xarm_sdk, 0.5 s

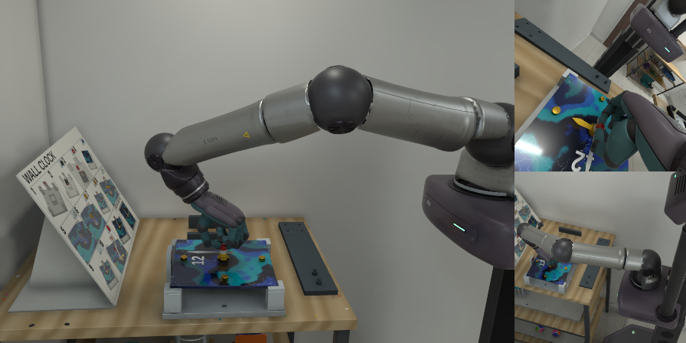R 552 -85 921, 0 0 -100, -100 9 0, 1, tips 18 34 106, 18 57 108, 6 43 70, -9 40 62, -21 39 56. Base. Camera 599 789 1352, -12 -95 -28, -99 11 4
arm.set_servo_cartesian([552.0, -84.7, 921.2, 179.9, 0.1, -95.2])
arm.set_gripper_position(11)
arm.move_thumb(17.7, 33.9, 106.0)
arm.move_index(18.4, 57.1, 108.0)
arm.move_middle(6.4, 43.3, 70.1)
arm.move_ring(-9.5, 40.4, 62.0)
arm.move_little(-20.7, 39.1, 56.2)
base.move(0.0, 0.0, 0.0)

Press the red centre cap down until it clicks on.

arm.set_servo_cartesian([552.1, -84.5, 923.8, 180.0, 0.1, -95.2])
arm.set_gripper_position(0)
arm.move_thumb(17.9, 40.2, 103.0)
arm.move_index(20.4, 48.2, 103.2)
arm.move_middle(6.5, 43.4, 64.3)
arm.move_ring(-10.4, 40.3, 58.0)
arm.move_little(-20.4, 39.1, 53.0)
base.move(0.1, 0.1, 0.0)
